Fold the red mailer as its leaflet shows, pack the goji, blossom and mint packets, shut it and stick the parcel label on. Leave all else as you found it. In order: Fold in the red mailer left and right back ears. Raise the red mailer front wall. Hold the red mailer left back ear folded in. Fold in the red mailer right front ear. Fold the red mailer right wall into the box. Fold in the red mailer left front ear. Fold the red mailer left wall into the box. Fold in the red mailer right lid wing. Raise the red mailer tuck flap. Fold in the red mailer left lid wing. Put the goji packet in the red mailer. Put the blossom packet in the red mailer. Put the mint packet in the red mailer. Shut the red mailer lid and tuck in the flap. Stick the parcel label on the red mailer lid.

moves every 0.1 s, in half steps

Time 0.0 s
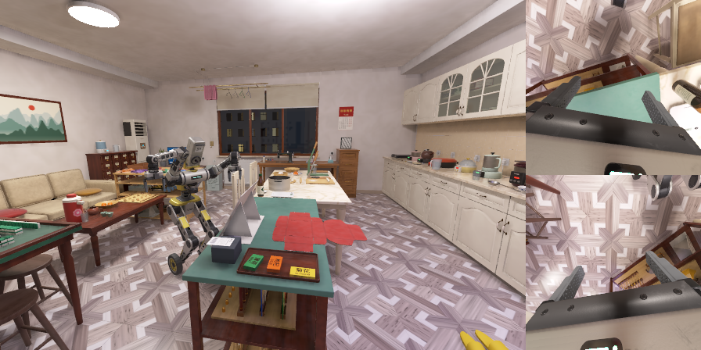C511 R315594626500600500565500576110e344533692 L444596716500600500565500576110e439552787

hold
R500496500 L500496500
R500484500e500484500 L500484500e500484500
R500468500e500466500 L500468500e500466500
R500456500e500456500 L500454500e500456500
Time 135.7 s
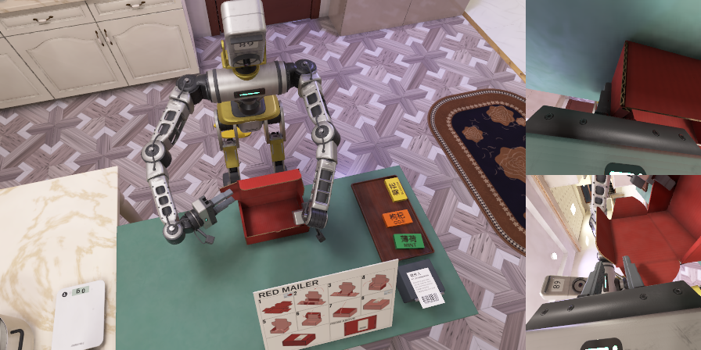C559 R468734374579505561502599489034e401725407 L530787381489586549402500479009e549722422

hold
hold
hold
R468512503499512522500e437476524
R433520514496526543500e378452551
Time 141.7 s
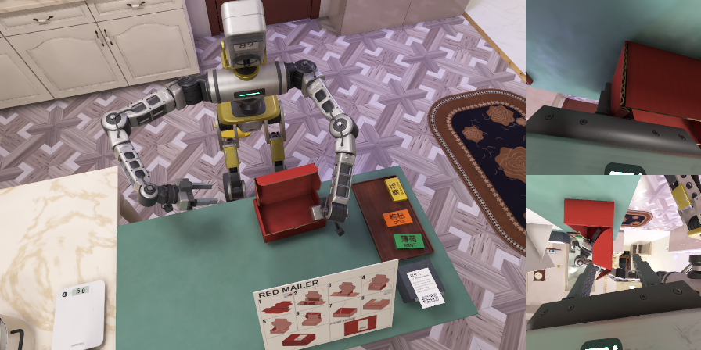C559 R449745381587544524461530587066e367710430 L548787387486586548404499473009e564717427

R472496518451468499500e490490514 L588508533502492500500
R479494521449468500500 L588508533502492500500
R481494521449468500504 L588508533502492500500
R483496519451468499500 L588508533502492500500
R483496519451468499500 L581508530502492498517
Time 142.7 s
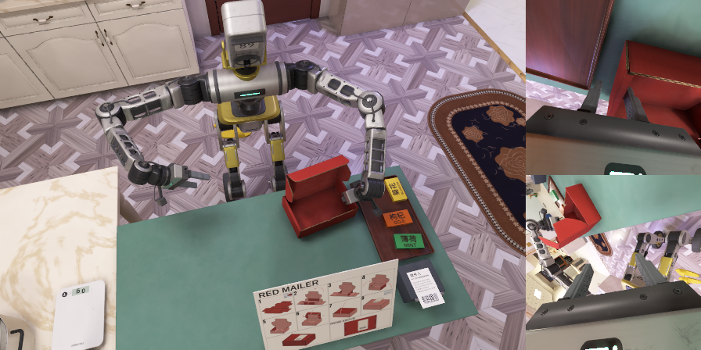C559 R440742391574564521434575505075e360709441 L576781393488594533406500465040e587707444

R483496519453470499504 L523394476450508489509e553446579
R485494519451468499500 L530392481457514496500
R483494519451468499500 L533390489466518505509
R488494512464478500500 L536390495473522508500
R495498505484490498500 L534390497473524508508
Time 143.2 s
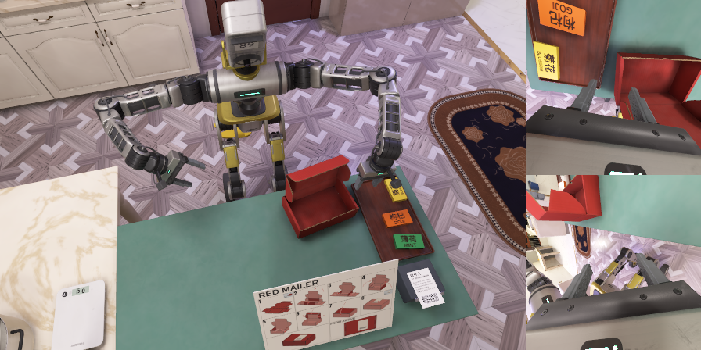C559 R435740396570571511439566456079e356711448 L585748389490599495402489482066e598697462

L507394505471534509500
L470400515467548509507
L437410522463556508500e516492550
L419418527463560508507
L411424530465562507500
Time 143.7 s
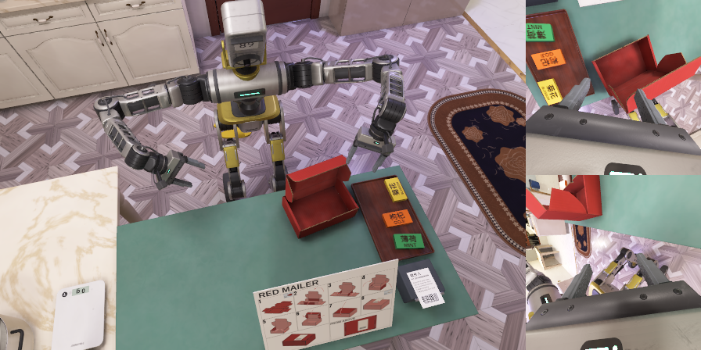C559 R435740396570571511440566456079e356711449 L572723394474592472407484534080e602695475

L410426532465562507500
L433444524475546506500
L469474511488522504500
hold
hold
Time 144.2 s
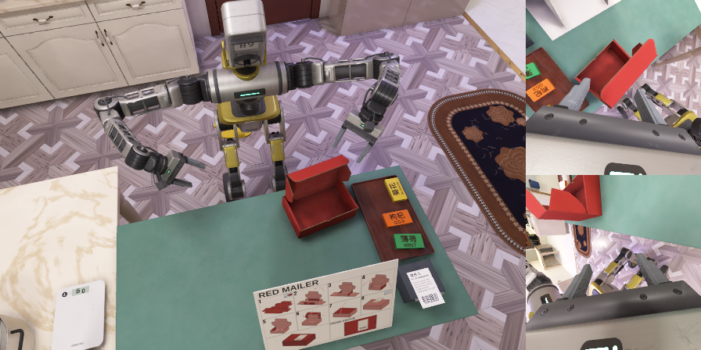C559 R435740396570571511440566456079e356711449 L561713398462586466421489560080e603695479

hold
hold
hold
R498498502 L500498502
R499498504 L501496504
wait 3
B500500499
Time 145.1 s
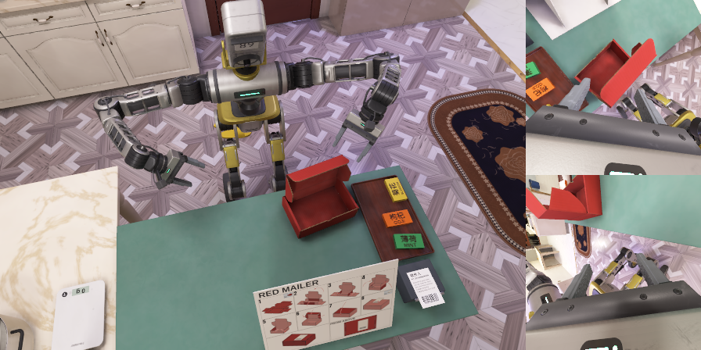C559 R435740397570571511440566456079e355711449 L561713399462586467421488560080e604695479

B500500495
B500500488
B500500481
R498500500 B500500475
L498500500 B500500469
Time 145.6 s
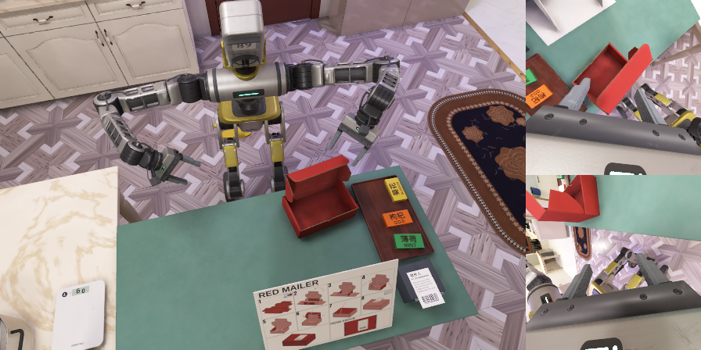C559 R430740399570571507437566459079e353711456 L555713395461586469424488564080e602695472

B500500463
B500500457
R498500500 B500500452
L498500498 B500500446
B500500441
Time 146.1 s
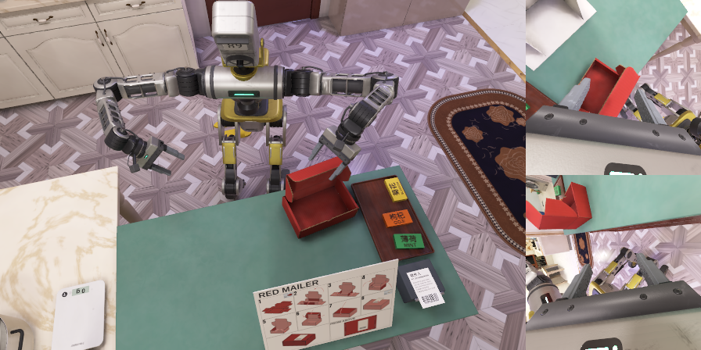C559 R413740408571571495431566470079e347711477 L536713383456586476436488576080e596695451

B500500437
B500500433
B500500429
B500500426
B500500423
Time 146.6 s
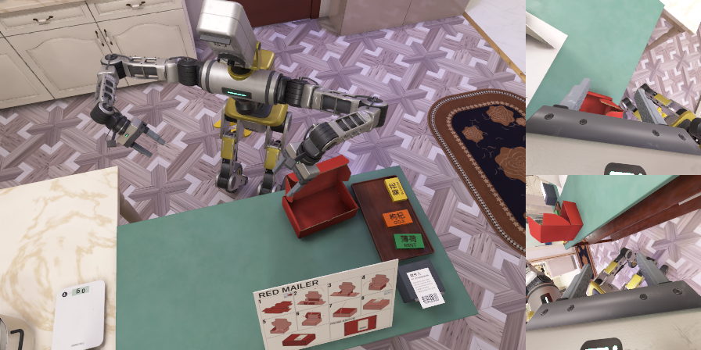C559 R392740428567571477426566489079e346711511 L505713371451586488457488590080e580695422

R500500502 B500500420
B500500418
B500500417
B500500415
B500500415
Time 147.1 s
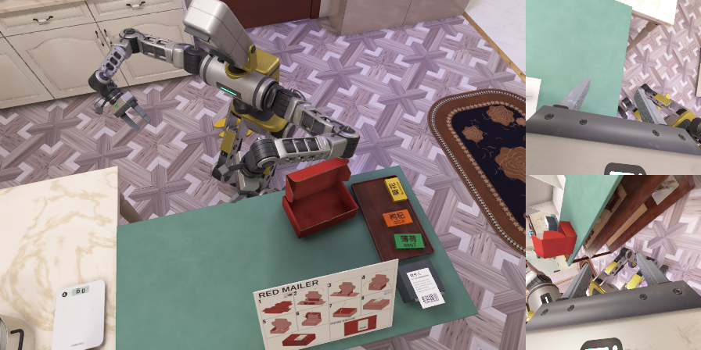C559 R375740457557571458426566512079e356711551 L464713369450586504487488598080e551695395

B500500415
B500500415
B500500415
B500500417
B500500419
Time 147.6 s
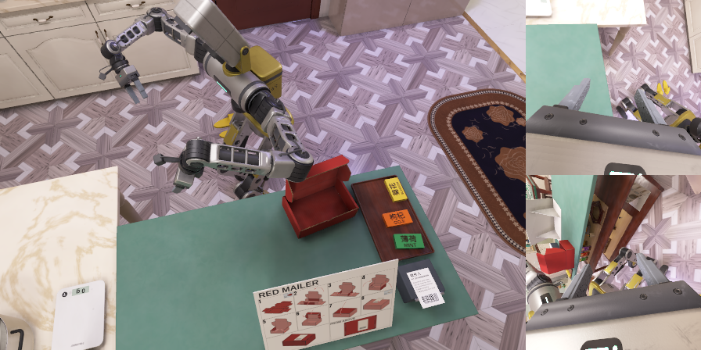C559 R367740492541571442434566535079e379711586 L424713380454586519518488598080e515695376

L500500500 B500500422
B500500424
B500500427
B500500431
B500500435
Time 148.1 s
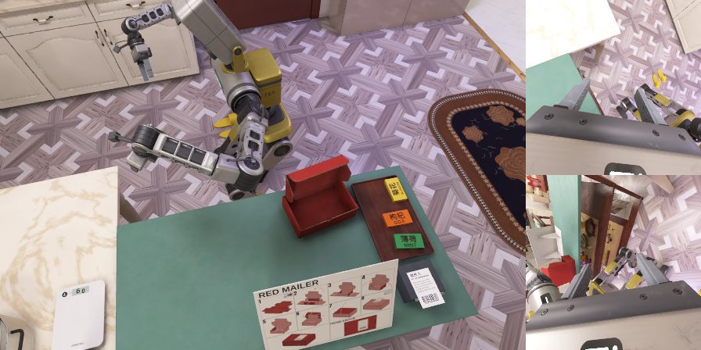C559 R369740523523571433446566552079e408711610 L393713399461586531545488589080e479695371

B500500439
B500500444
B500500449
R500500498 L502500498 B500500454
B500500460
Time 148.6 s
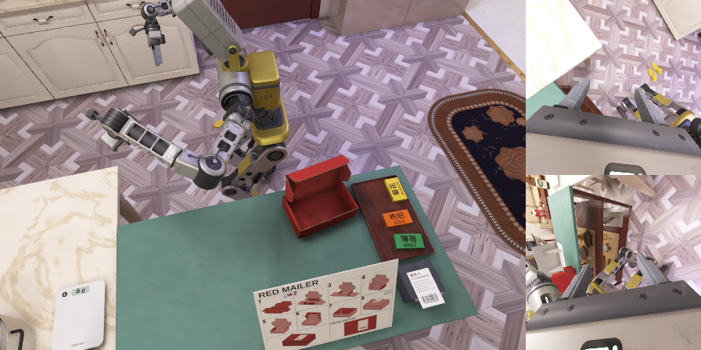C559 R376740543510571430457566561079e432711622 L375713417467586538561488578080e453695373

B500500466
B500500472
B500500478
B500500485
R498500498 L502500498 B500500491
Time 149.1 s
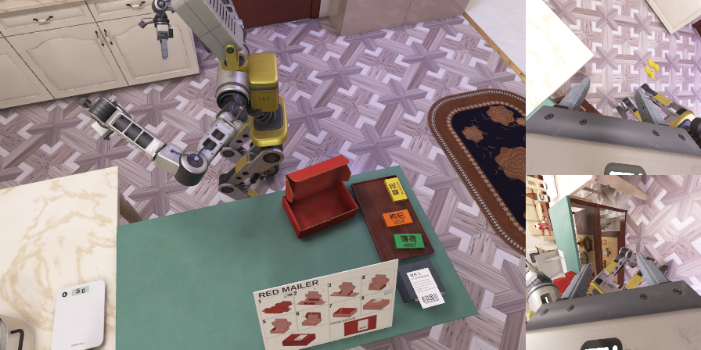C559 R381740554502571429464566565079e444711626 L367713429472586542569488571080e441695376

B499500497
B494500500
B485500500
B474500500
B464500500
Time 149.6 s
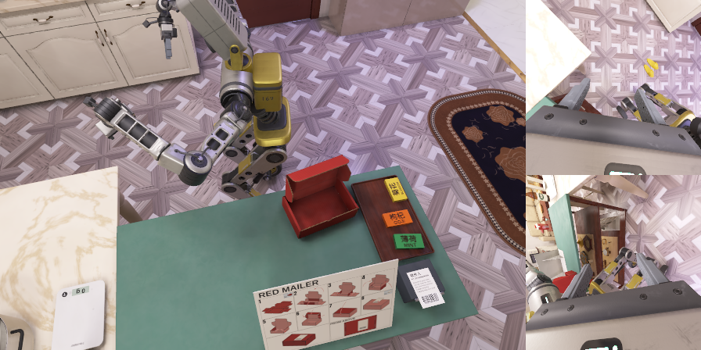C559 R387740554501571429464566566079e450711626 L372713429472586542570488571080e446695376

B456500500
B450500500
B444500500
B438500500
B434500500
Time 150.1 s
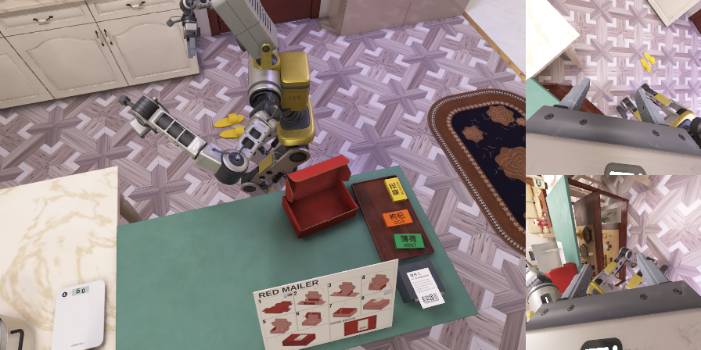C559 R415740555501571429464566566079e478711627 L401713430472586542570488571080e474695377

B432500500
B432500500
B432500500
B434500500
B437500499
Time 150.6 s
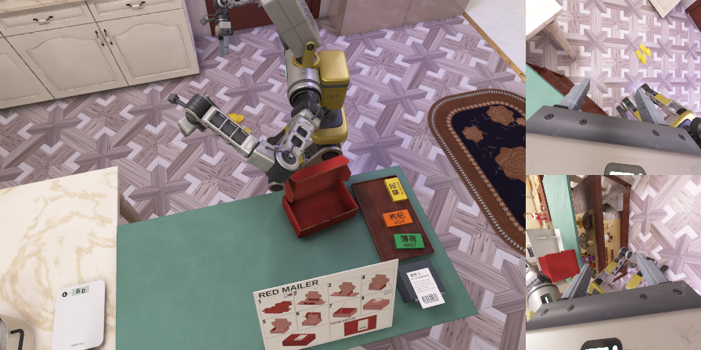C559 R453740556501571429464566566079e515711627 L438713431472586542570488571080e511695377

B442500499
B448500500
B456500501
L498502500 B464500500
B472500500
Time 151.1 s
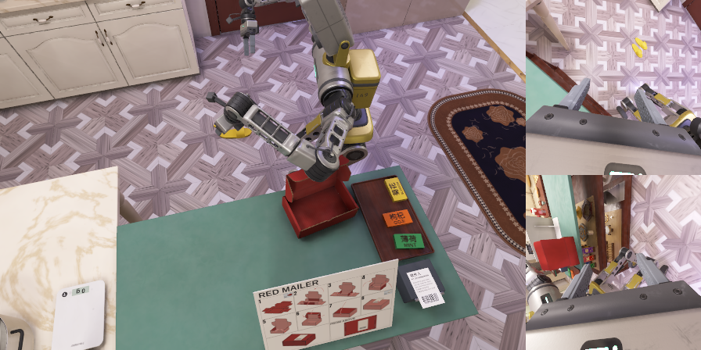C559 R479740556501571429464566566079e542711628 L465713431472586542570488571080e538695378

B481500500
B491500500
B498500503
B500500509
B500500518
